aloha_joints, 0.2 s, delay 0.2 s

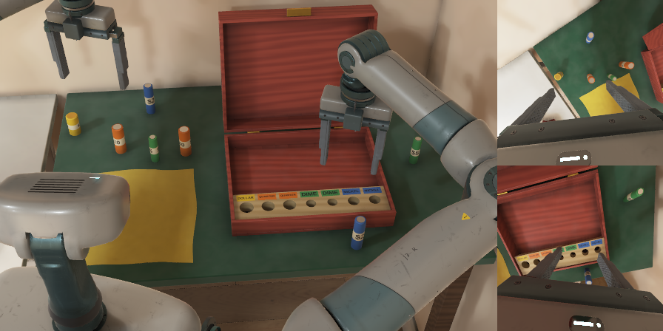R joints 112 45 -96 95 105 -98 52, 621 -286 123, 2 0 -100, -4 -100 0, 89. L joints 121 35 -108 75 114 -96 36, 678 273 191, 1 -1 -100, -4 -100 1, 128. Torso joints 456. Base. Camera -362 -330 1044, 70 18 -70, 24 -97 0
[2.120, 0.604, -1.884, 1.316, 1.994, -1.683, 0.630, 1.00, 1.947, 0.786, -1.674, 1.653, 1.831, -1.703, 0.908, 0.70, 0.456, 0.000, 0.000, 0.000]

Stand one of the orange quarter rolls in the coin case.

[2.074, 0.690, -1.833, 1.509, 1.917, -1.546, 0.474, 0.69, 1.918, 0.770, -1.709, 1.434, 1.681, -1.643, 0.933, 0.33, 0.456, 0.000, 0.000, 0.000]
